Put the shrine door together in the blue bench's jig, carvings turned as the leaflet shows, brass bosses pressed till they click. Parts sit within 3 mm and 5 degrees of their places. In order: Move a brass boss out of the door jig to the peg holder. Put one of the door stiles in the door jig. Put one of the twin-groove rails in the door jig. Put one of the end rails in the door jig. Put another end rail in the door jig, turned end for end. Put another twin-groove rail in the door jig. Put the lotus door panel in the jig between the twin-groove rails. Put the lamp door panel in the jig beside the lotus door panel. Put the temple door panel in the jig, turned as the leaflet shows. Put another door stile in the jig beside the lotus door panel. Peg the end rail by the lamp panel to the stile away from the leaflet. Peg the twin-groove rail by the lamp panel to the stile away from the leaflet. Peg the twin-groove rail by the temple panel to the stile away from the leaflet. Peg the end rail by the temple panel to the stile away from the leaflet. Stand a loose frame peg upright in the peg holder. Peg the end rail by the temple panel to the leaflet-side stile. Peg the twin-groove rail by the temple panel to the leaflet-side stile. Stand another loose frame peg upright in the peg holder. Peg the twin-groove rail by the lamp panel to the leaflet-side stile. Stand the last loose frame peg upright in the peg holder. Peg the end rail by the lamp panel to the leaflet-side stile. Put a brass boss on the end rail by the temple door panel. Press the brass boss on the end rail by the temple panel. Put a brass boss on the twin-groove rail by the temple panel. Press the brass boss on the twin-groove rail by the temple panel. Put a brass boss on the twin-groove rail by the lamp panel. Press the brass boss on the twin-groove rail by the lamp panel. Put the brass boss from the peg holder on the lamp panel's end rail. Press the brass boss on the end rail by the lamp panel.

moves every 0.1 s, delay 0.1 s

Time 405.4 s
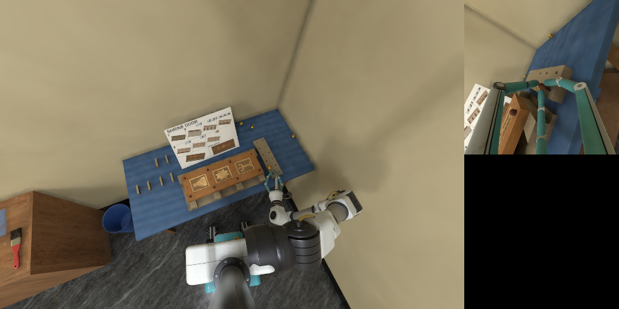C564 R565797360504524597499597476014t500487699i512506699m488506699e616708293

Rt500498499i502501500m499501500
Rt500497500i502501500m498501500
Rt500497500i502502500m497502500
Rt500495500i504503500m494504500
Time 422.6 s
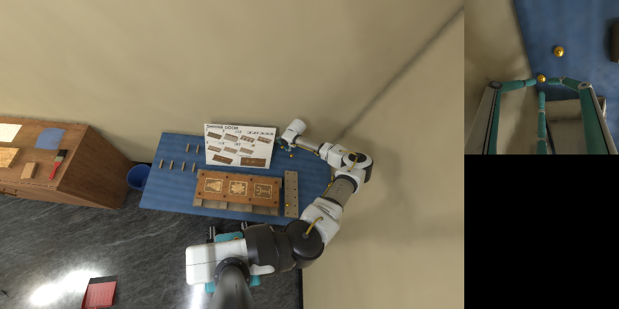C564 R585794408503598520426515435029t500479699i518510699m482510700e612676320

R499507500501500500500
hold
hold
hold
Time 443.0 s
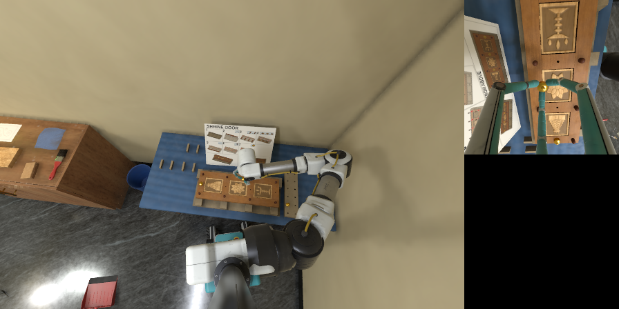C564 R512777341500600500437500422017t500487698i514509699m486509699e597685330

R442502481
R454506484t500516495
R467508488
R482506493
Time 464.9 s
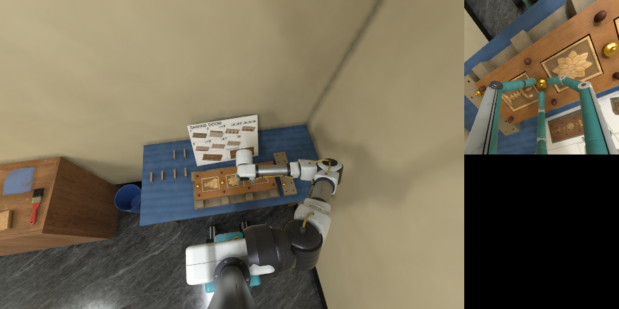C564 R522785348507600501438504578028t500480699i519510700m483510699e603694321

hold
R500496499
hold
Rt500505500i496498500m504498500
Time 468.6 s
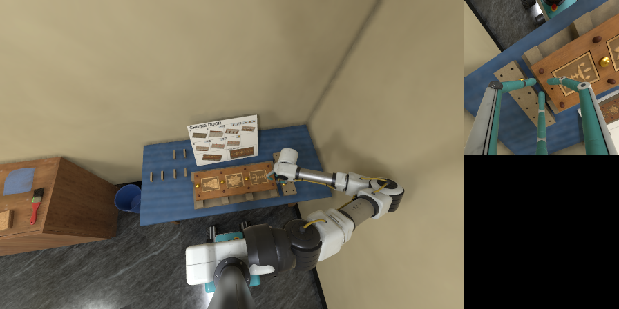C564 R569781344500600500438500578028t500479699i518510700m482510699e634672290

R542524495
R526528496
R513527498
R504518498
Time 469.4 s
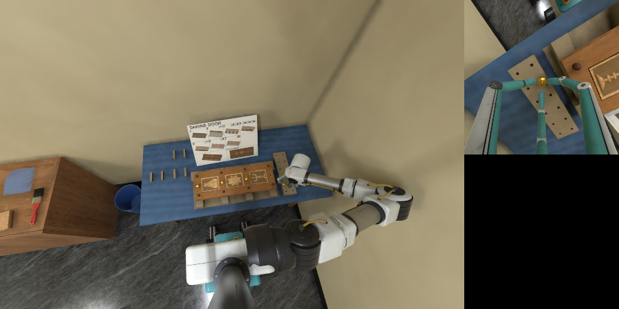C564 R581792343500600500438500578028t500479699i518510700m482510699e635672287

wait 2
R499506499
R498514500
R498519500
R498518500
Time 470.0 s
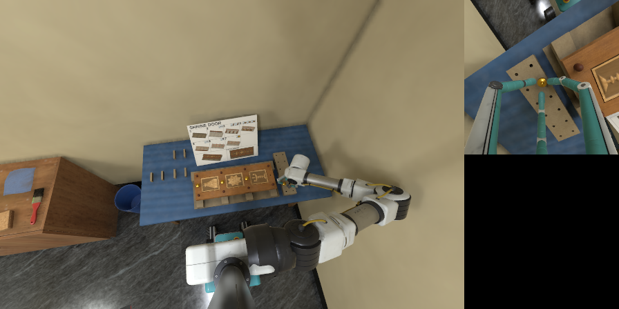C564 R581796343500600500438500578028t500479699i518510700m482510699e635674288

R499512499
hold
hold
Rt500502500i497498500m502499500
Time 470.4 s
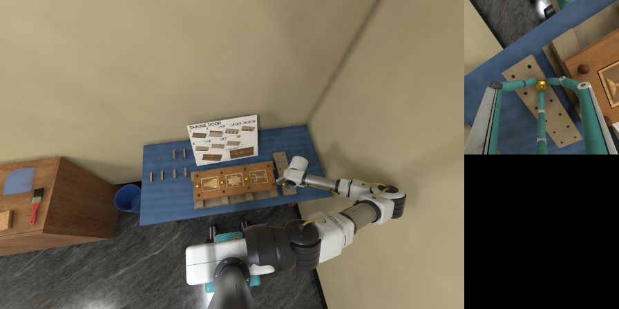C564 R581799343500600500438500578028t500479699i518510700m482510699e634675289

Rt500504500i495497500m503498500
Rt500504500
Rt500504501i495497500m503498501
Rt500499500i499499499m504498500
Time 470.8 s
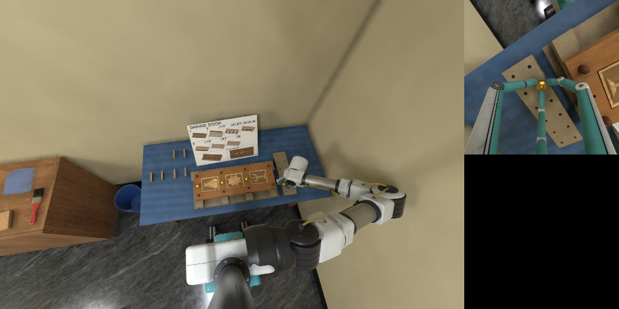C564 R581799343500600500438500578022t500482700i515509701m485509700e634675289

Rt500501500i497498499m501499500
Rt500509497i488493495m510494496
Rt500518494i478488491m518490492
Rt500522492i472484487m525486489
Rt500520492i472483487
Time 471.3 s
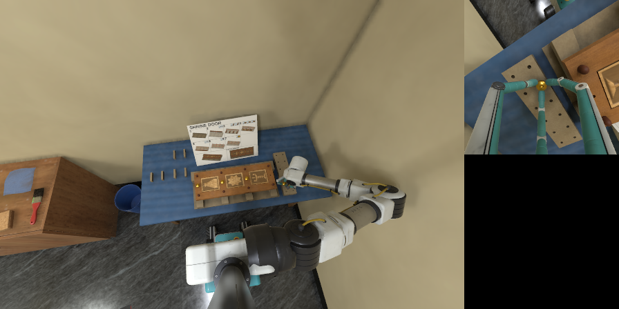C564 R581799343500600500438500578019t500485699i514509700m487508699e634675289

Rt500519493m524485489
Ri474484488
hold
hold
R498490498
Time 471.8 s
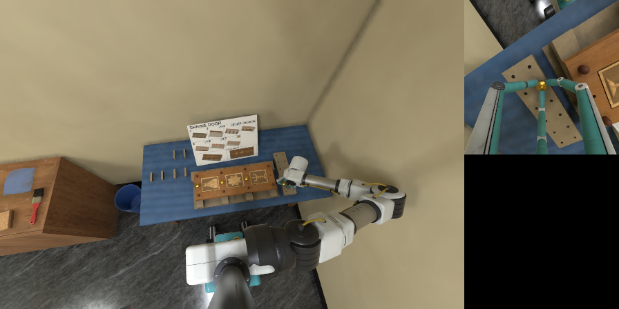C564 R581799343500600500438500578018t500485698i513508699m487509699e634675289

R494479497
R483466495
R471458492
R461454494
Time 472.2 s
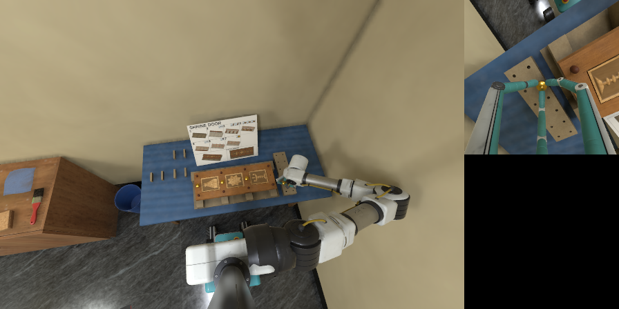C564 R576790342500600500438500578018t500485698i513508699m487509699e635673287

R457455501
R459467518e488504526
R464481532
R474496534
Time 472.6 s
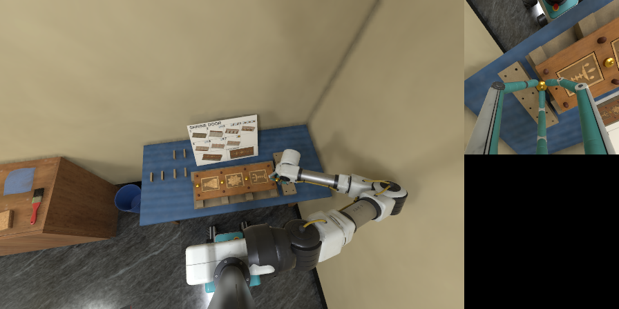C564 R563778347500600500438500578018t500485698i513508699m487509699e631674295

R483505526
R491506513i474485488m524484488
R496503505
hold
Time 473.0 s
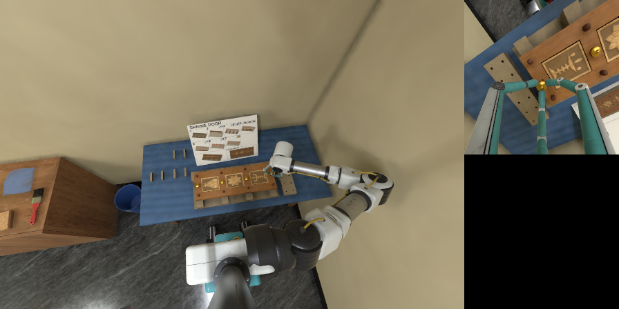C564 R559780353500600499438500578018t500485698i513508699m487508699e628677301

hold
hold
Rt500512496i482489493m517488493
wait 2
Rt500513496m517489493
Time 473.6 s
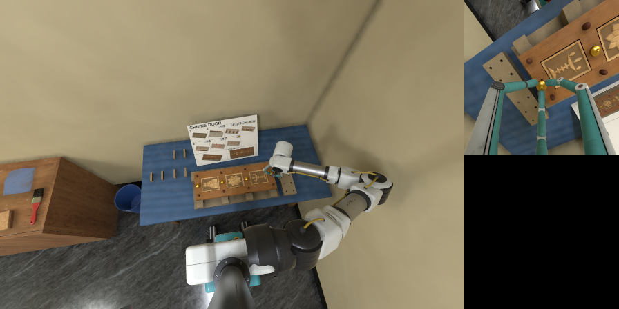C564 R559780353500600500438500578018t500484699i513508699m486508699e627677301

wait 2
R499505498502500500500
R499511498503500500500
R499515498504500501500
R499514499
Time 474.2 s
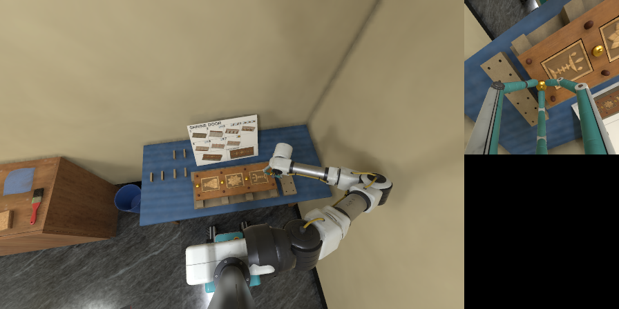C564 R559783353500600502438498578018t500484699i513508699m486508699e628678300

R499511499
R498508499501500500500
R498507499
R499507499501500500500
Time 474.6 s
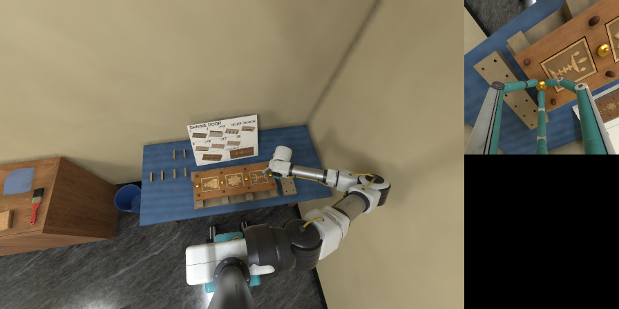C564 R559787353499600504438497578018t500484699i513508699m486508699e627680300

hold
R500502499
hold
hold
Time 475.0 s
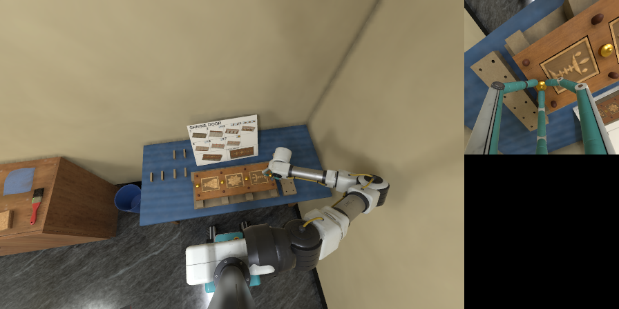C564 R559788353499600504438496578018t500484699i513508699m486508699e627681300

Rt500507498i491494497m509494497
Rt500499500i500500501m500500501
Ri501500500m499500500
Rt500498500i501501500m499501500
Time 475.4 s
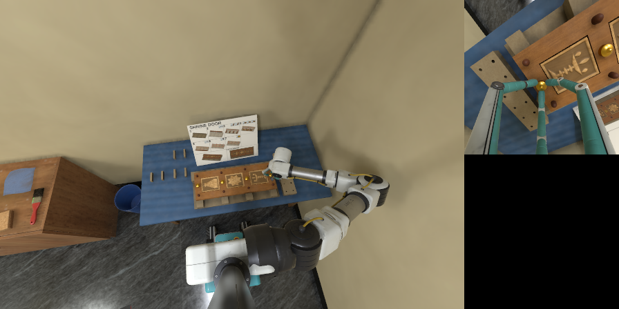C564 R559788353499600504438496578022t500482699i514509700m485509700e627681300

Rt500498500i502501499m499501499
hold
Rm499500500
Rm499500500
R499496499499500500500
R499490499498500499500
R498485500497500499500i502501500
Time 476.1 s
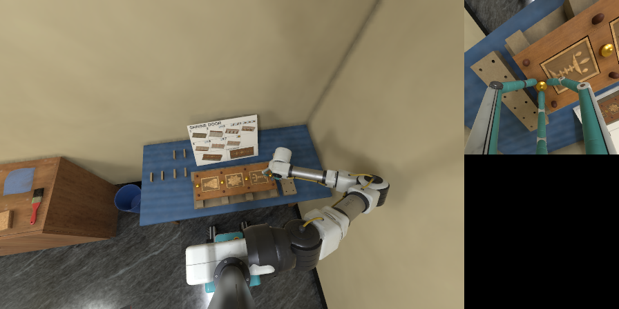C564 R559788353499600504438496578025t500481699i516510699m483509699e627680300

R498483500497500499500t500499500m499501500
R499486500497500499500
hold
hold
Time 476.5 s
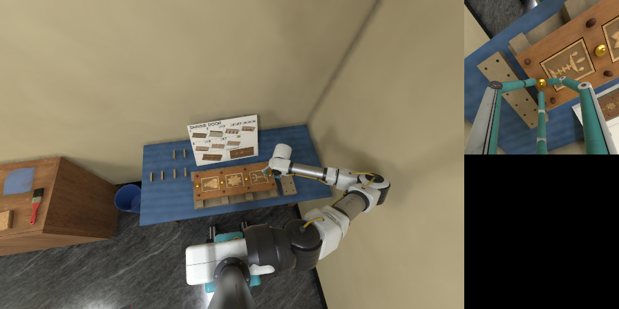C564 R559783353500600500438500578028t500480699i518511699m482510699e627679301

hold
Rt500503500i497497500m503498500
hold
Rt500503501i496498501m503498501
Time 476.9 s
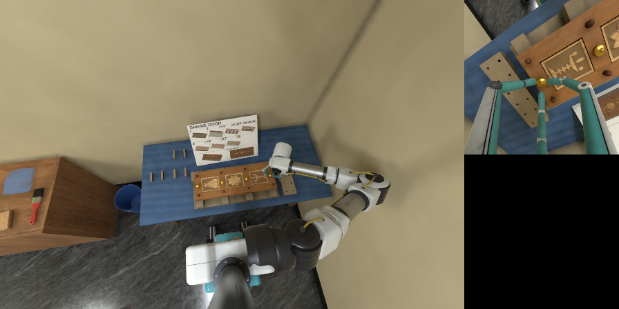C564 R559783353500600500438500578024t500482699i516509699m484509699e627679301

Rt500503501i496498501m503498501
Rt500504500i496498500m504498500
Rt500505500i495497500m505497500
Rt500505500i495497500m505497500
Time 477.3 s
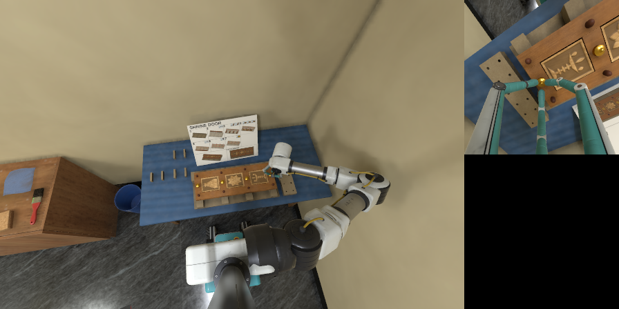C564 R559783353500600500438500578014t500486699i511507700m488507700e627679301

Rt500505500i495497500m505497500
Rt500505500i495497500m505497500
Rt500505500i495497500m505497500
Rt500505500m504498500
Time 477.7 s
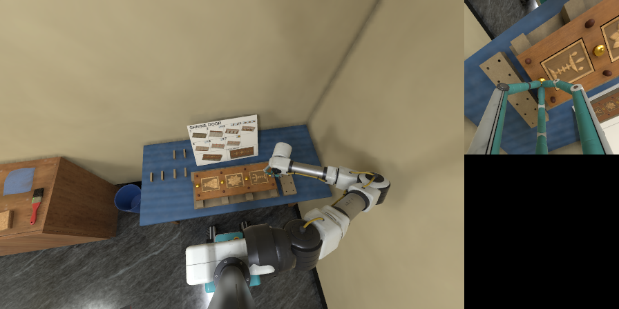C564 R559783353500600500438500578001t500493700i506503700m494503700e627679301

Rt500505498i493496497m507496497
R499501499t500506498i492495497m508495497
R499506499
R499510499i492495497m508496497
R499511499
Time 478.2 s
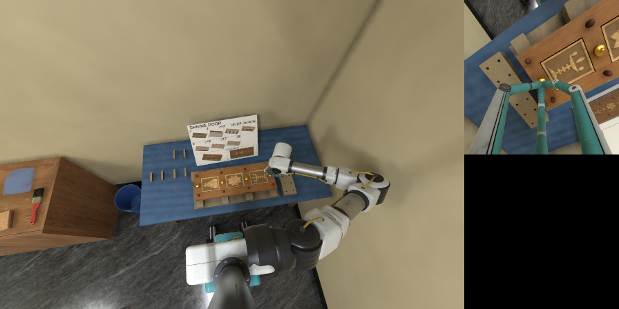C564 R559784353500600500438500578000t500494700i505503701m495503700e626680302

R499510498t500508497i488493495m511494495
R500513498i488494495
R500514498
hold
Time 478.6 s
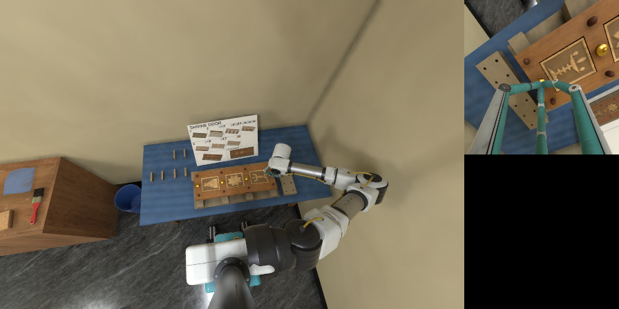C564 R559786355500600501438500578000t500494699i505501699m495501699e627680303

hold
hold
R500504498
R500495498t500507498i491496497m508496497
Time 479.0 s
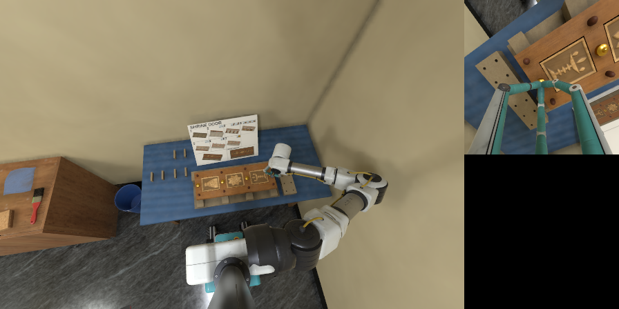C564 R559786355500600501438500578000t500494699i505502699m495502699e627680303

R500483499t500502499i497498499m503498499e505488498
R499471500t500498500i502500500m499500500
R498461502t500492500i506503499m494504500
R498460502t500488500i510506499m489507500
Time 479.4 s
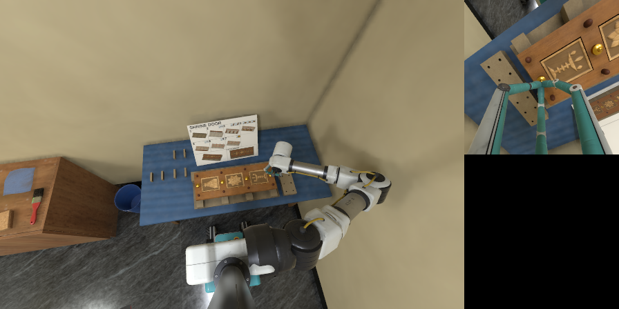C564 R559778354500600500438500578003t500491699i507503699m493503699e627677301

R498464502t500484500i514509500m486509500
R498471502t500483500i515510500m485510500
R499481501t500483500i515509500m485509500
R499490500i511507500m489507500
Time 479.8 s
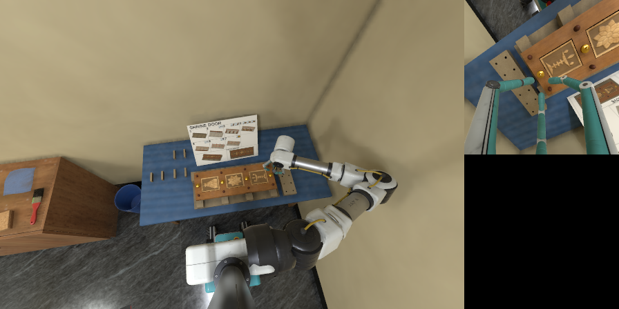C564 R558768355500600500438500578047t500469699i525515699m475515699e628673301

hold
hold
hold
hold
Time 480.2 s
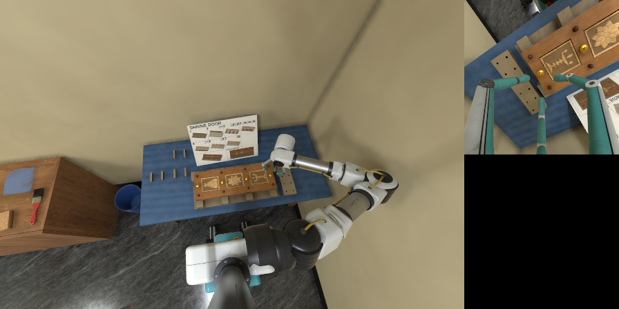C564 R558768355500600500438500578059t500464699i531518699m469518699e628673301

hold
hold
hold
hold
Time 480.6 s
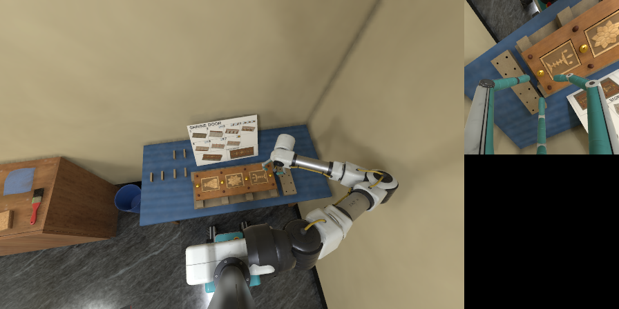C564 R558768355500600500438500578059t500464699i531518699m469518699e628673301

hold
hold
hold
hold
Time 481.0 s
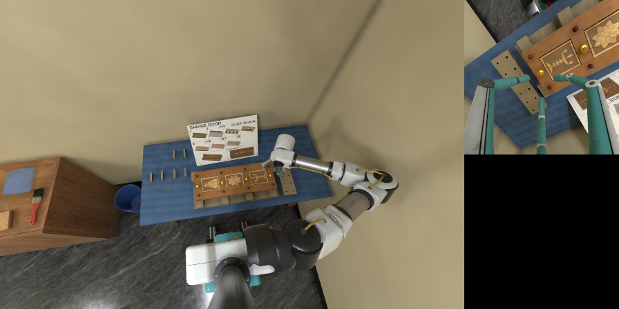C564 R558768355500600500438500578059t500464699i531518699m469518699e628673301

done
